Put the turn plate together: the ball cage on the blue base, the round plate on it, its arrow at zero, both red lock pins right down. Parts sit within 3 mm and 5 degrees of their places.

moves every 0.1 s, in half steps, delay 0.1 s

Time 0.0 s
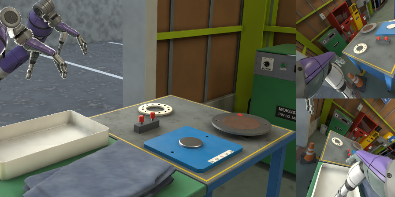C517 R412566534500600500594500533096t515488623i521606624m504606625r487607622e351566483 L416560618500600500406500467096t515512623i521394624m504394625r487393622e359559658

hold
R500494500 L498494499
R498482499e491480499 L498482499e497484498
R496468499e485460497 L496466499e493468495
R494452498501500498500e482444497 L494452498501500498500e490456493
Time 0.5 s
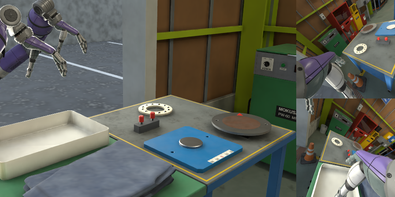C517 R412564534500600500594500533096t515488623i521606624m504606625r487607622e350565483 L416557618500600500406500467096t515512623i521394624m504394625r487393622e358557657

R496446499e482438502 L497444498e490454486
R500448500e486440502 L500448500e493456485
R500452500e487444501 L500452500e494460488
R500456500e488446499 L502458501e496462492
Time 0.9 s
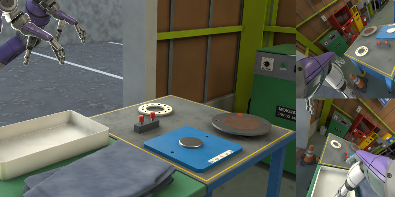C517 R411553534501600500594499533096t515488623i521606624m504606625r487607622e347552483 L415546618500600500405501467096t515512623i521394624m504394625r487393622e356547655

R500458500e488448499 L502458501e496462492
R503458500e490446500 L502458501e494462491
R503460500e490448500 L501460498e496462492
R502460501e493448500 L503462500e496464492
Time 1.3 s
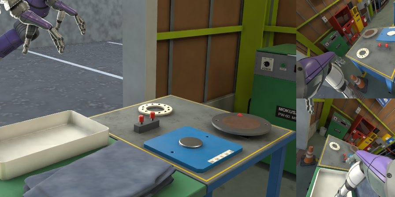C517 R411543534501600500594499533096t515488623i521606624m504606625r487607622e344540483 L415537618500600500406501467096t515512623i521394624m504394625r487393622e355539653

R502462501e493450500 L503462502e497464493
R503472502500500500500e494456498 L503472502e498472499
R504488501e497474498 L504488501499500502500e502486501
Re501490498
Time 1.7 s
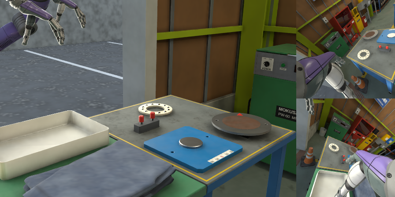C517 R411536534500600500594500533096t515488623i521606624m504606625r487607622e343530483 L416530618500600500405500467096t515512623i521394624m504394625r487393622e354532651

hold
R500498500500500500500
hold
hold
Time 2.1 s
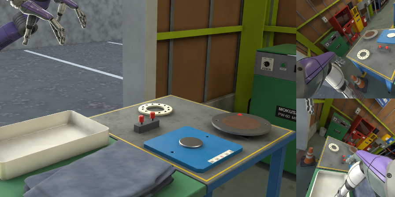C517 R412536534500600500594500533096t515488623i521606624m504606625r487607622e343529483 L416530618500600500406500467096t515512623i521394624m504394625r487393622e355531651

L500500500 B502501498
R500500500 B506504494
B513508487
B520512481
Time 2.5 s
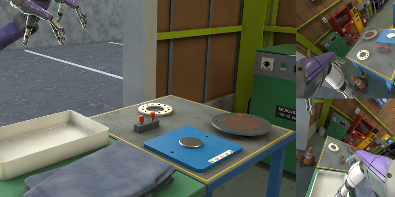C517 R412536533500600500595500532096t515488623i521606624m504606625r487607622e343529483 L417530617500600500405500468096t515512623i521394624m504394625r487393622e356531652

B527515474
B533519468
B538522462
B544525457
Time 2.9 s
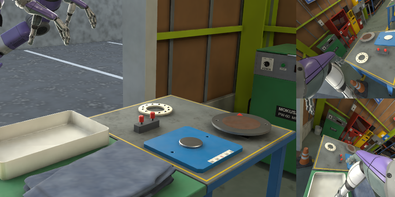C517 R417536533500600500597500524096t515488623i521606624m504606625r487607622e343529488 L429530616500600500403500476096t515512623i521394624m504394625r487393622e369531655

B548526454
B553529448
B556531445
B560533442
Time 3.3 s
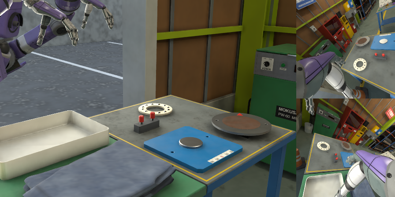C517 R425536532500600500600500510096t515488623i521606624m504606625r487607622e346529497 L449530612500600500400500490096t515512623i521394624m504394625r487393622e394531659

B562533440
B563534439
B564534438
B564534438
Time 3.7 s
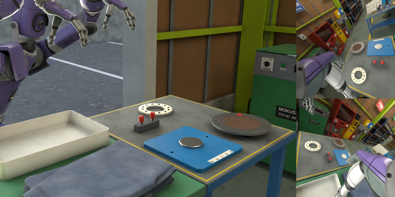C517 R435536528500600500600500492096t515488623i521606624m504606625r487607622e350529508 L473530603500600500400500508096t515512623i521394624m504394625r487393622e426531659

B564534438
B562534439
B561533441
B558532444
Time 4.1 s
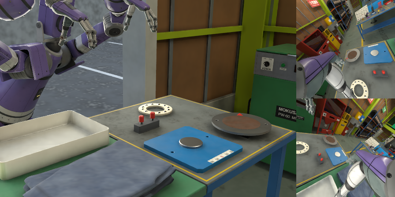C517 R444536523500600500596500474096t515488623i521606624m504606625r487607622e357529519 L495530590500600500404500526096t515512623i521394624m504394625r487393622e460531653

B554530447
B550527451
B546525456
B542523459
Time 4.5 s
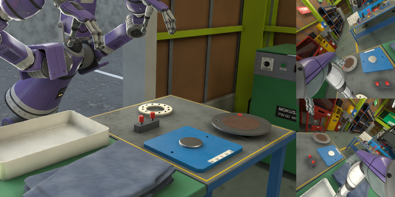C517 R451536517500600500591500459096t515488623i521606624m504606625r487607622e365529527 L512530576500600500409500541096t515512623i521394624m504394625r487393622e487531643

B535521465
B529517471
B523514477
B517510483
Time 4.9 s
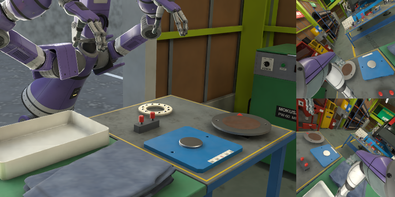C517 R455536513500600500587500451096t515488623i521606624m504606625r487607622e371529531 L521530565500600500413500550096t515512623i521394624m504394625r487393622e504531634

B511506489
hold
hold
hold
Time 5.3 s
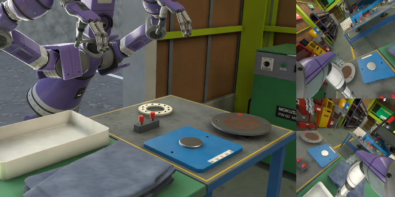C517 R456537511500600500586500448096t515488623i521606624m504606625r487607622e372529532 L523530562500600500415500552096t515512623i521394624m504394625r487393622e510531630

hold
hold
hold
hold
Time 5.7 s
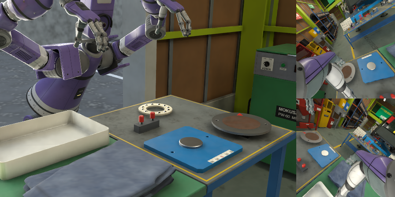C517 R455536512500600500586500448096t515488623i521606624m504606625r487607622e372529532 L523530562500600500415500552096t515512623i521394624m504394625r487393622e510531630

hold
L503500502498502499500
L507502507497506498500
L514504515496514495500e527508531
L518510523495520494500e537508548
L520518531495524494500e544510563
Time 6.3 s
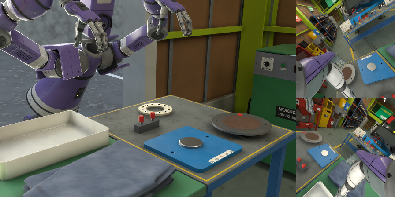C517 R456536511500600500586500448096t515488623i521606624m504606625r487607622e372529532 L525531563502600498417503556096t515512623i521394624m504394625r487393622e513532634

L517530539497530493500e549520573
L511544547499534494500e549526586
L504558554501534496500e545528593
L495570560503532500500e539536594
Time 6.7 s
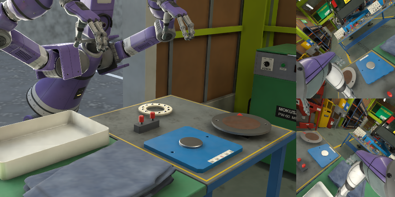C517 R456536511500600500586500448096t515488623i521606624m504606625r487607622e372529532 L528537571507600495431508572096t515512623i521394624m504394625r487393622e523536649

L482578563505532503500e531536595
L477584564508530506500e522534594
L472578561507528507500e512528580
L470566553506522509500e507526566
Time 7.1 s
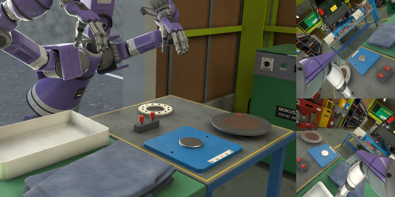C517 R456536512500600500586500448096t515488623i521606624m504606625r487607622e372529532 L525553584506600497450506586096t515512623i521394624m504394625r487393622e530544669

L474552540506516509500e502516553
L483532525505510506500
L493512510
L499504502
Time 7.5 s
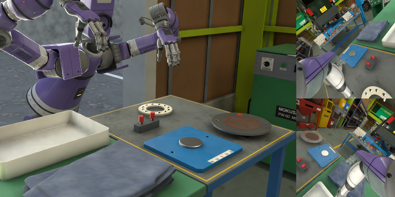C517 R456536512500600500586500448096t515488623i521606624m504606625r487607622e372529532 L520564593501600500461500592096t515512623i521394624m504394625r487393622e530548681

hold
hold
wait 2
Li501500500r500513502
Li502500500m501500500r500540494
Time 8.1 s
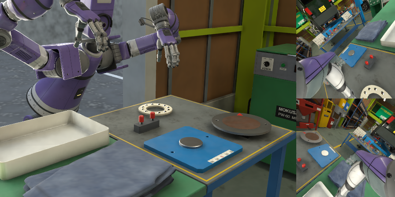C517 R456536512500600500586500448096t515488623i521606624m504606625r487607622e372529532 L519565593500600501461499592096t515512623i521394624m504394625r487393622e531548681

Li502500500m502500500r502561468
Lm502500500r503551450
Lr503524453
hold
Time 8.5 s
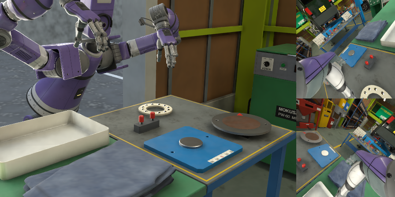C517 R456536512500600500586500448096t515488623i521606624m504606625r487607622e372529532 L519565593500600501461500592096t515512623i523394624m506394625r490459583e531548681

hold
L498520520500510500500t500499500i501503501m500501500r500500497
L496544541499522502500t500494501i501510501m500507500r500500499
L496562558499532502500t500488501i500515501m500512500
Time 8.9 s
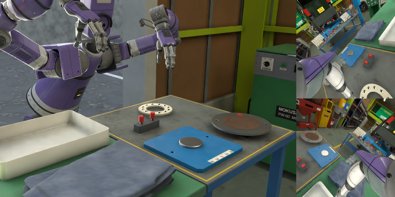C517 R455537511500600500586500448096t515488623i521606624m504606625r487607622e372529532 L519567596500600501466499594096t515511623i524396625m506394625r490460566e531549683

L493566561500536500500t500485501i500512500m500512500
L492570563500536500500t500487500i500511500m500512500
L493570566500538500500t500488500i500511500m500512500
L493574566500538500500t500486500i500512500m500512500
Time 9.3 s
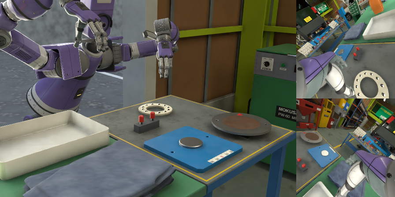C517 R456536511500600500586500448096t515488623i521606624m504606625r487607622e372529532 L518582609500600500491500600068t515495624i524413626m506410625r490460566e529561699

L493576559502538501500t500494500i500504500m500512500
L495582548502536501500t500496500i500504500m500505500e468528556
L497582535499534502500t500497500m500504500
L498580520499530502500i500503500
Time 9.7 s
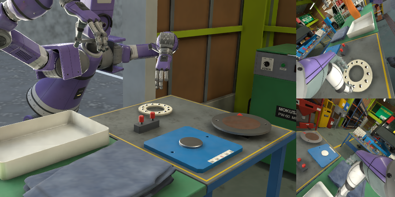C517 R456537511500600500586500448096t515488623i521606624m504606625r487607622e372529532 L516599621500600500519500598049t515486624i524422626m506422625r490460566e522570714

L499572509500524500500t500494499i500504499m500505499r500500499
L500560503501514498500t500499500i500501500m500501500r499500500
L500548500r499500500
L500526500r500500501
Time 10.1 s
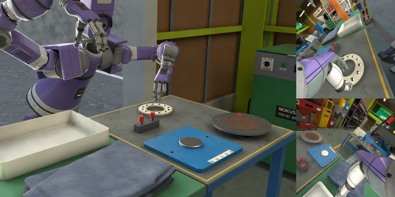C517 R456536511500600500586500448096t515488623i521606624m504606625r487607622e372529532 L516613623500600499533500594042t515482624i524425625m506425625r490460566e520575717

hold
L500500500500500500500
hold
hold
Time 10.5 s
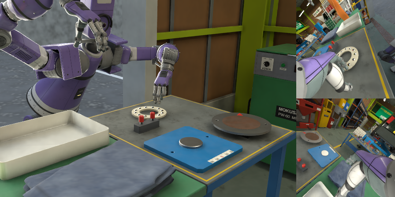C517 R456536512500600500586500448096t515488623i521606624m504606625r487607622e372529532 L516615623500600500533500594044t515483624i524424626m506424625r490460567e519576717

hold
L488496475500512500500
L476492451500524500500
L470490438500526500500e542506427
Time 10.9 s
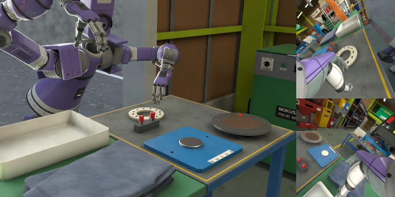C517 R455536512500600500586500448096t515488623i521606624m504606625r487607622e372529532 L514615619500600500538500592044t515483624i524424626m506424625r490460567e521577715

L473492442500522500500e534502434
L476502454500514500500
L483512469
L493510485
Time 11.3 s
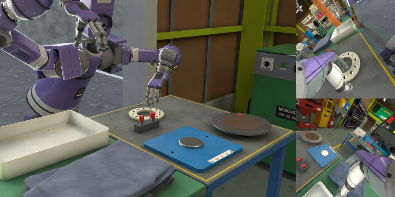C517 R456536511500600500586500448096t515488623i521606624m504606625r487607622e372529532 L509614608500600500551500586044t515483624i524424626m506424625r490460567e528578701

L498504496
hold
hold
L500508493
L500516486
